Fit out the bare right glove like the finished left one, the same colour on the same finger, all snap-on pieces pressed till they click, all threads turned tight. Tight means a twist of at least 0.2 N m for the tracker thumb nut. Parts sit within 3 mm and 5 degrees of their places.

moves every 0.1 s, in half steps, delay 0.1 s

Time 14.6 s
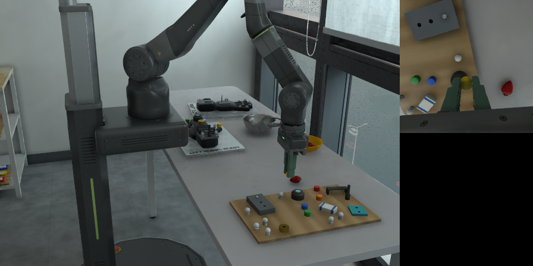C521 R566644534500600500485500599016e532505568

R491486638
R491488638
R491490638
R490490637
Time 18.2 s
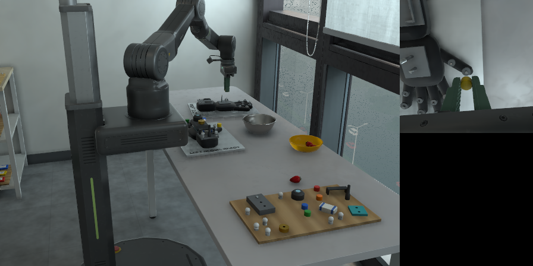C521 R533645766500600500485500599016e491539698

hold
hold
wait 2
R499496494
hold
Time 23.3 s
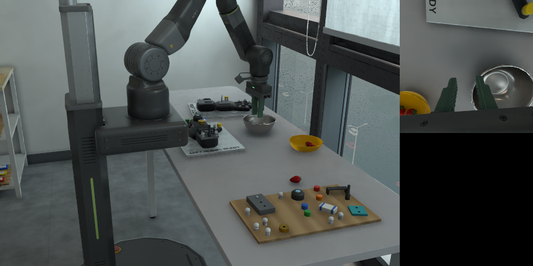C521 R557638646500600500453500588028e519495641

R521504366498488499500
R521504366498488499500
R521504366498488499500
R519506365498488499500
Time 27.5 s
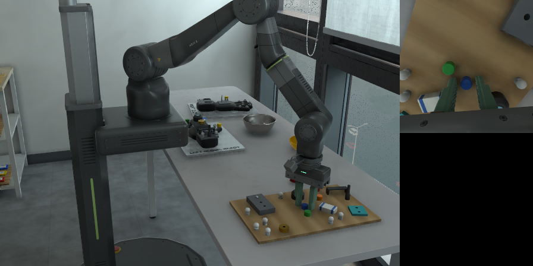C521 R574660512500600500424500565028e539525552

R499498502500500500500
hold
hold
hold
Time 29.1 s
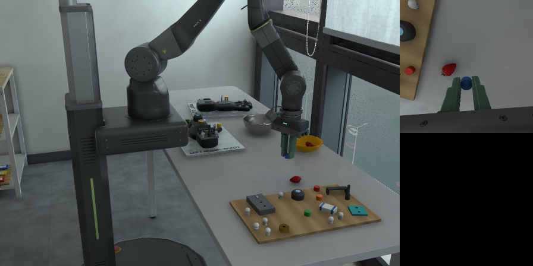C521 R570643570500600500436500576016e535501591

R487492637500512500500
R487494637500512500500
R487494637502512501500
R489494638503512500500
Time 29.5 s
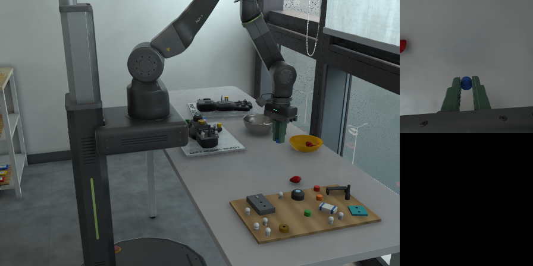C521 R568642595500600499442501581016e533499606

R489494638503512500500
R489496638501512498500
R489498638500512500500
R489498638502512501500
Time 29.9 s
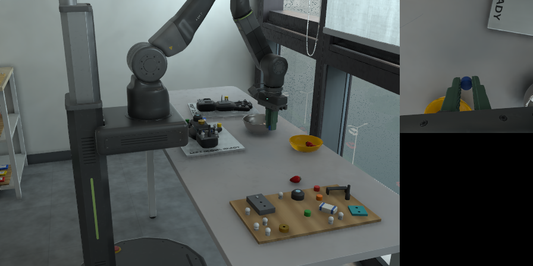C521 R565641625500600499449501586016e528498626

R490498637503512500500
R488498635503512500500
R490498637500512500500
R490500637500512500500
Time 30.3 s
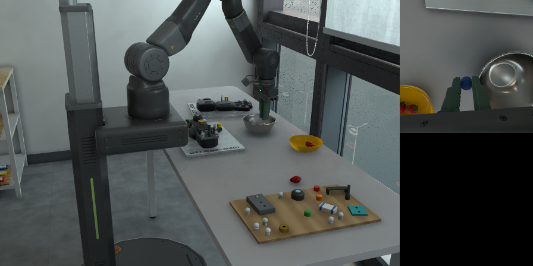C521 R563641654500600500457500590016e522500644

R490502637502512501500
R488500635503512500500
R488500635503510500500
R488500635503510500500
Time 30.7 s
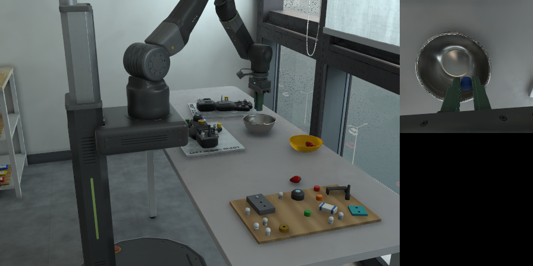C521 R561641683500600499465501594016e516505659

R489502634500512500500
R489504634500512500500
R488504635503510500500
R488504635503508500500
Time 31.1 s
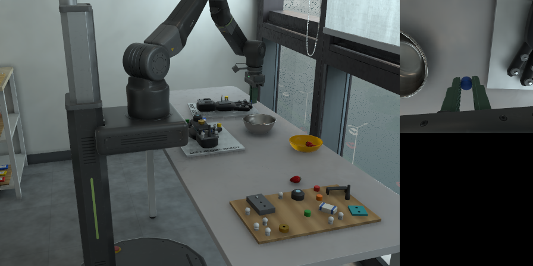C521 R559642713500600499473501596016e510514673

R488506633502508501500
R489508634500508500500
R490508627501508498500
R490510614503508500500
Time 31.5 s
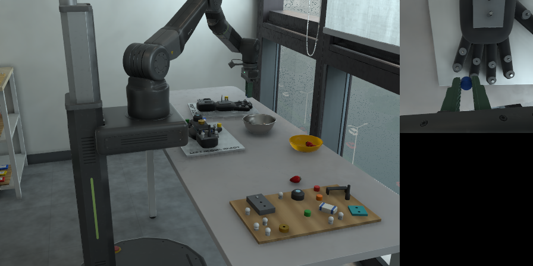C521 R556644745500600499480501598016e505533689

R491510589503508500500
R495512562503506500500
R497510536501504498500
R499508512
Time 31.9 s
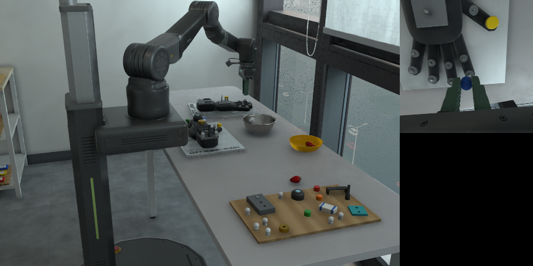C521 R555647759500600500484500599016e504544694

R499502502
R500500497
R500500497
hold
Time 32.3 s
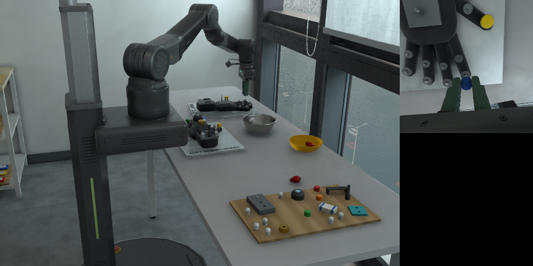C521 R555648760500600500485500599016e504547695

hold
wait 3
R499496494
hold
hold
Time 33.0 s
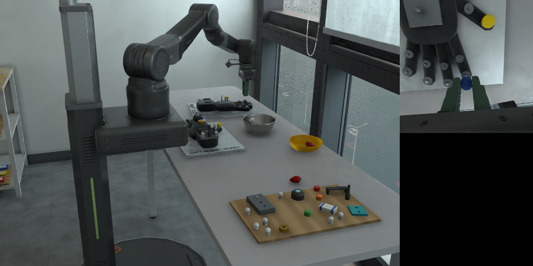C521 R555648760500600500485500599016e504547695

hold
R497512498
R497522498
R500524497
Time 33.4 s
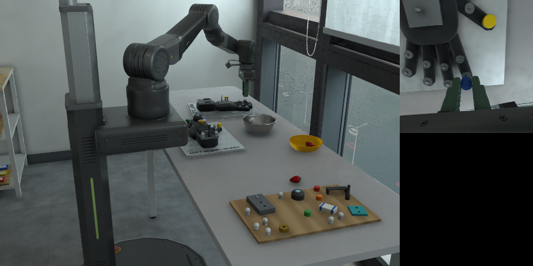C521 R555650760500600500485500599016e504547695

R500516497
R500518497
R498522499
R498524499
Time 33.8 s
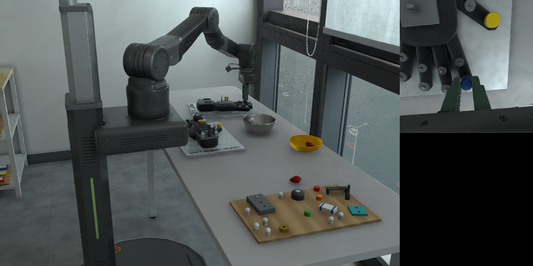C521 R555653760500600500485500599016e504551696

R497530498
R498532496
R500528497
R500512497
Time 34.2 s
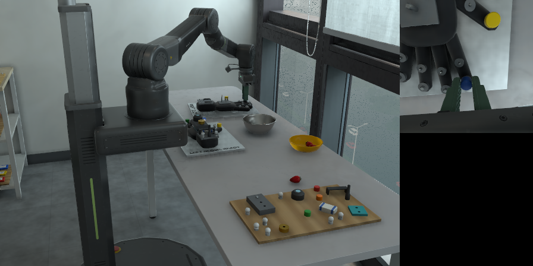C521 R555654760501600500485500599016e504552696

R498498496
R498494496
hold
hold
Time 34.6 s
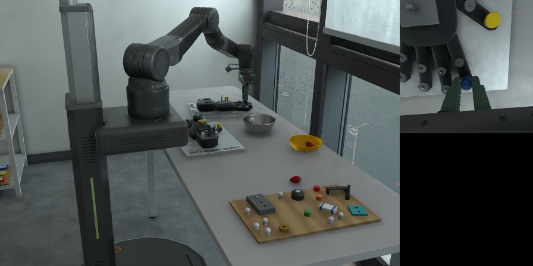C521 R555654760500600500485500599016e504551696

R500494497500500500511
hold
hold
hold
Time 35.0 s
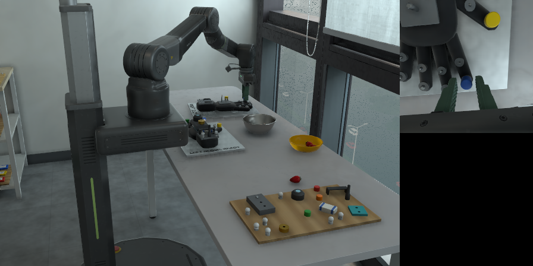C521 R555653760500600500485500599027e504550696

R498486493
R500462487
R505448458
R512456413
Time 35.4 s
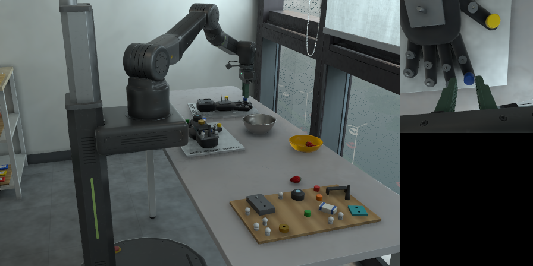C521 R555648758500600500484500599027e504547695

R519470378
R522478365
R520486361
R520490361
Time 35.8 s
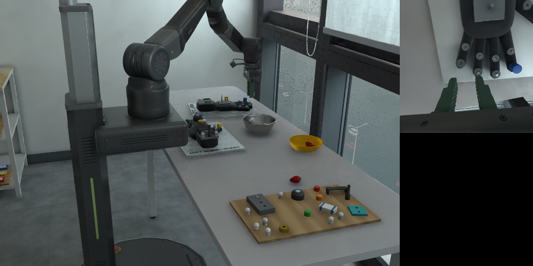C521 R560643733500600500485500599027e507527684

R520492361
R520494361
R520496361
R521498362
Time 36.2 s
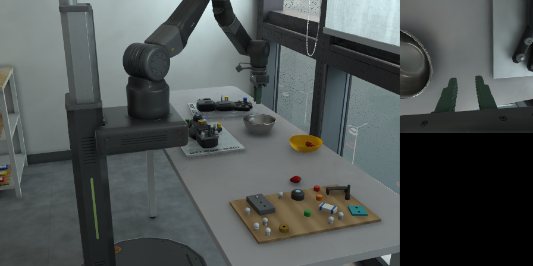C521 R564642703500600500485500599027e513514671

R521500362
R520500361
R520500361
R520500361
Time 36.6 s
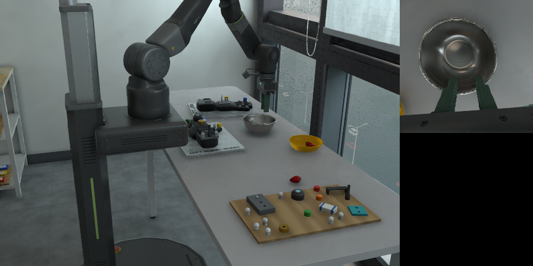C521 R569642670500600500485500599027e521505653

R520502361
R521504362
R521504362
R519504362
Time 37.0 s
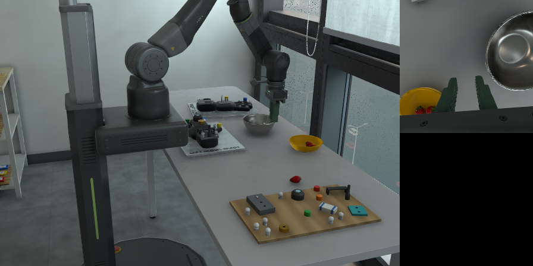C521 R573643645500600500485500599027e527503641

R519504362
R520506364
R521506362
R521506362
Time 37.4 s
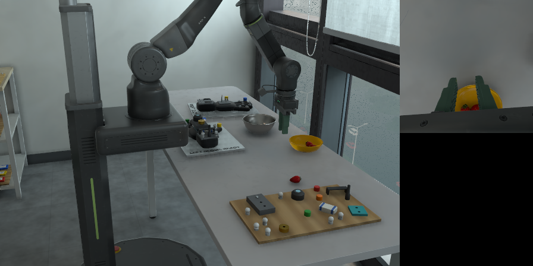C521 R577644615500600500485500599027e534503624

R520506364
R520508364
R520510364
R520510364
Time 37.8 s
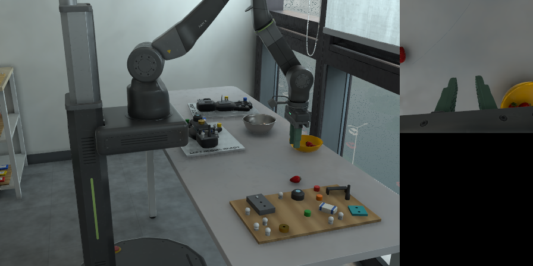C521 R582646586500600500485500599027e539505604

R520510364
R520512364
R518514372
R517516387
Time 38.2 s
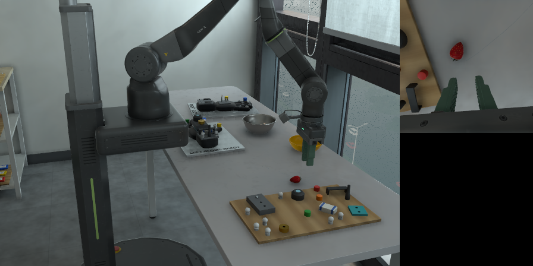C521 R587648557500600500485500599027e542511585

R513516411
R508516438
R503512464
R501508486
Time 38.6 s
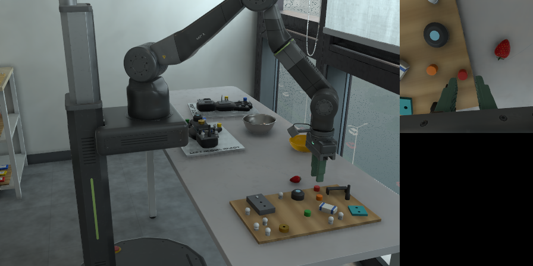C521 R589652539500600500484500599027e544519572

hold
R499500502500500500500
hold
R499500502
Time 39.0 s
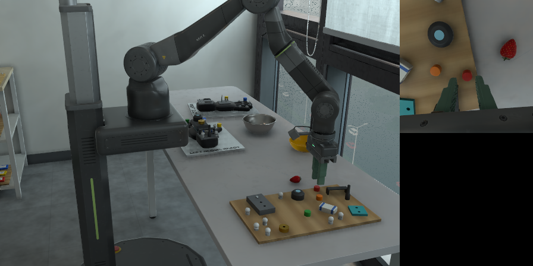C521 R589653538500600500485500599027e544520571

hold
hold
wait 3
R496498505
hold
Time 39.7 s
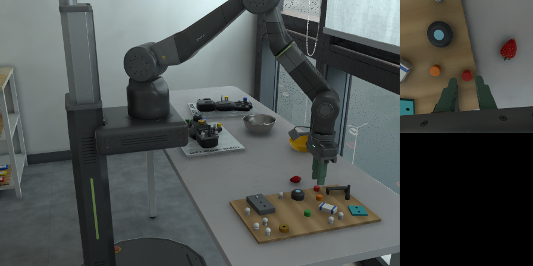C521 R590653538500600500485500599027e545520571

hold
hold
R497516500
R497532500
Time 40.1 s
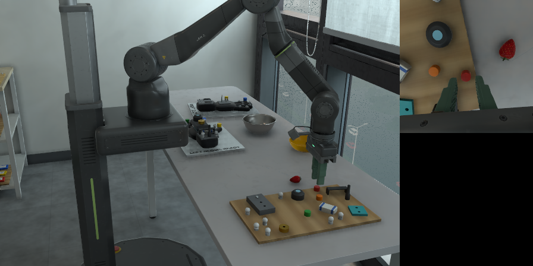C521 R589653539500600500485500599027e545520571

R497532500
R497520500
R497508500
hold
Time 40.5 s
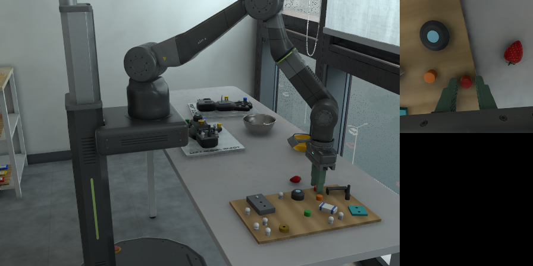C521 R589660539500600500485500599027e547525570

R499500502
hold
R499498502
hold
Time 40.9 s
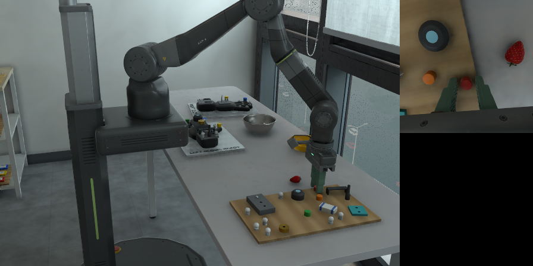C521 R589660539500600500485500599027e547525570

R497498500500500500472
R497498500
hold
hold
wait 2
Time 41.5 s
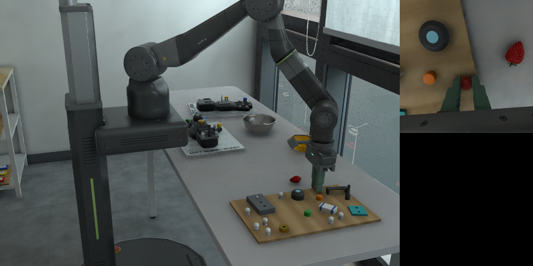C521 R589660538500600500485500599017e547525570

R499484502
R499456502
R493442528
R488446574
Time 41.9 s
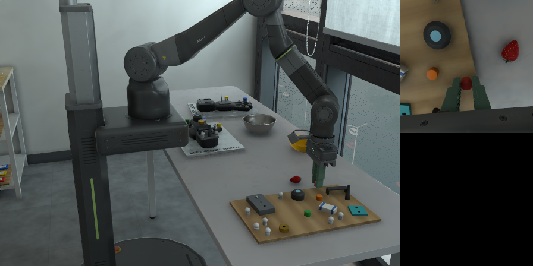C521 R589654539500600500485500599017e546522571

R483460613500498500500
R480472629
R478480632500498500500
R479484634500496500500
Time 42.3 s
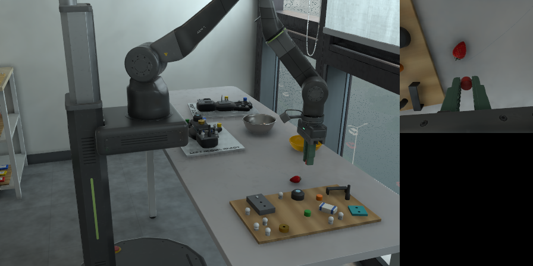C521 R586647563500600500484500599017e542511585

R479486634
R479486634502498501500
R479488634502496501500
R478490635
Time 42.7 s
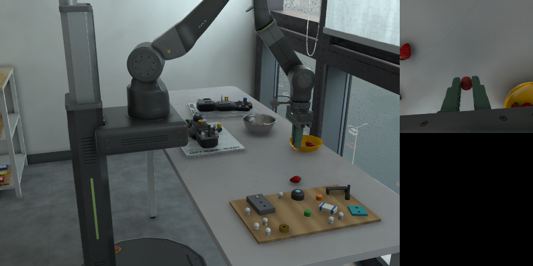C521 R582644591500600500481500598017e539505603

R478492635501496498500
R479490634
R479492634500496500500
R479494634502496501500
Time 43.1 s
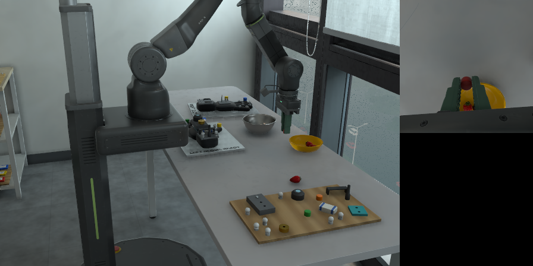C521 R577642623500600499479501598017e533502627

R479494634502496501500
R481494632
R481496632501496498500
R479496634501496498500
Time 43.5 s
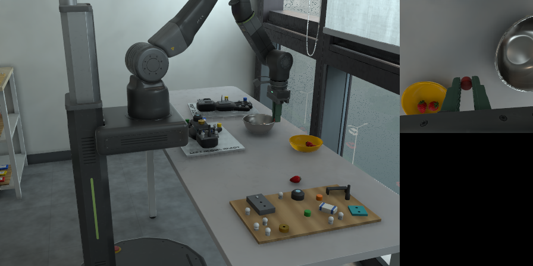C521 R573642652500600499476501597017e526504643

R479496634502496501500
R481496632502496501500
R479498631
R479498634501496498500
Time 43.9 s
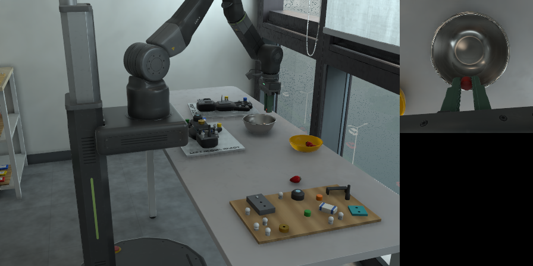C521 R569641681500600499474501596017e520508658

R481500632
R481500632502496501500
R479502631502496501500
R479502631
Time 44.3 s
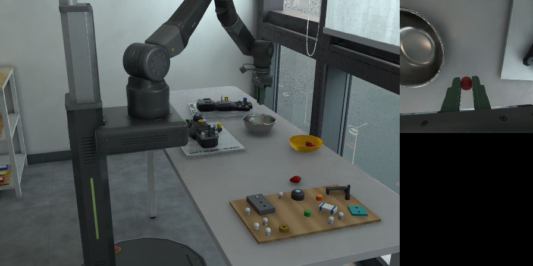C521 R566641706500600499471501596017e515513669

R479504631503498500500
R481506632503496500500
R482508623
R484512612
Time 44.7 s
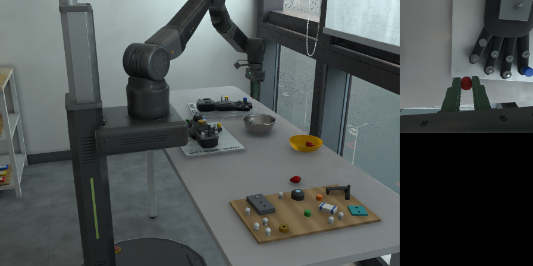C521 R561643738500600499469500595017e509529685

R486516586500498500500
R490518558
R494514531503498500500
R497508510
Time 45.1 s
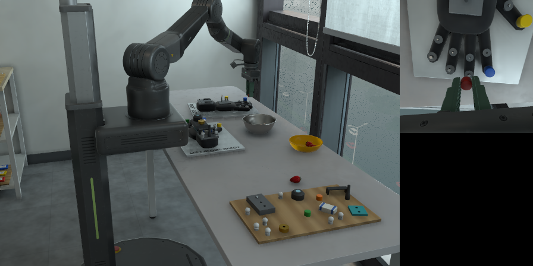C521 R559647751500600499468501595017e507540691

R500504500
hold
R500500497
hold
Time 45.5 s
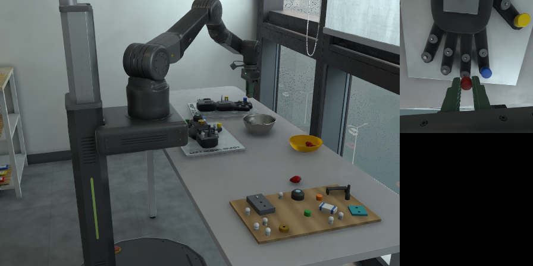C521 R559648752500600500468500595017e507542692

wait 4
R499496494
hold
hold
hold
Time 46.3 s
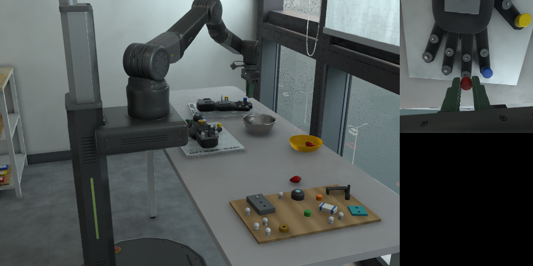C521 R559648752500600500468500595017e507541691

R500512497
R500522497
R498524499
R498516499
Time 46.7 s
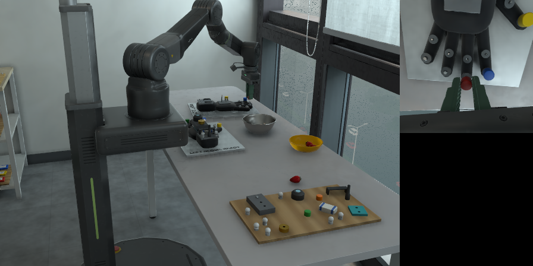C521 R560651751500600500468500595017e507543692

R497518498
R500520497
R500524497
R500530497
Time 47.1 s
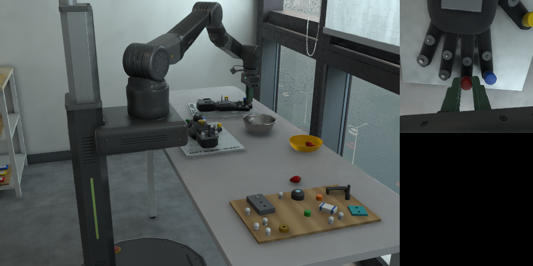C521 R559653752500600500467500595017e508546693

R500530497
R500528497
R500512497
R500498497
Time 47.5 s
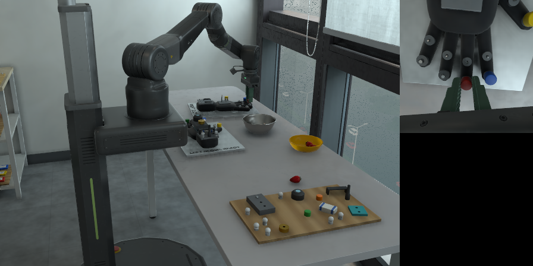C521 R559654752500600500467500595017e508546693

R500494497
hold
hold
R498494499500500500510
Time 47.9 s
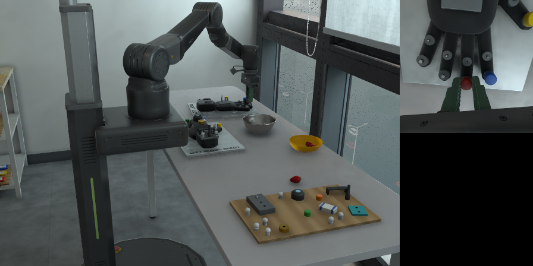C521 R559654752500600500468500595017e507545692

R498494499498500499509
hold
hold
hold
